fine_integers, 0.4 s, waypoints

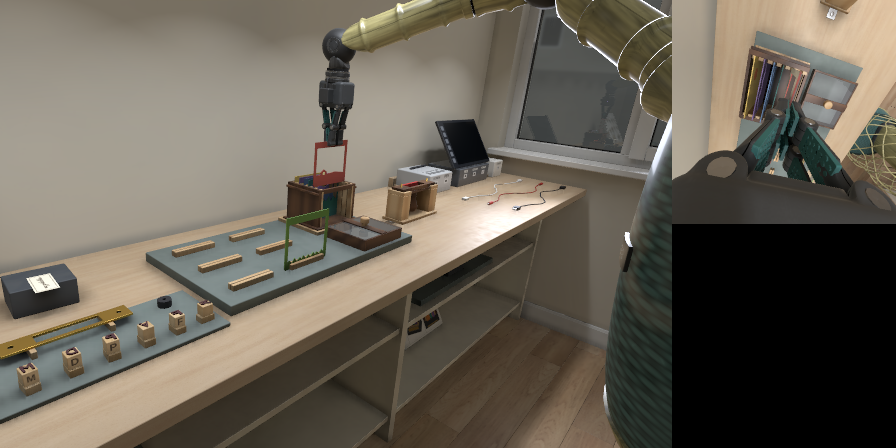R 850 -501 263, 0 0 -100, -98 21 0, 1. Camera 265 543 424, 45 -84 -32, -87 -49 7
84989,-50132,26275,19705,-24450,15,105

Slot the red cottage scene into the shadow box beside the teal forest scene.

84950,-50096,21796,19815,-24363,5,0
